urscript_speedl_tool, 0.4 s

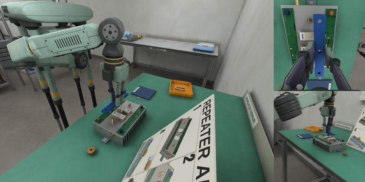R -72 291 412, -1 100 1, -87 -1 49, 21. Base. Camera 410, 2 52 85, 100 -3 0

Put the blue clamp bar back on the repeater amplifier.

speedl(in_tool([-0.002, -0.047, 0.027, 0.00, 0.00, 0.00]), a=5)
rq_move(255)
set_base([0.000, 0.000, 0.000])
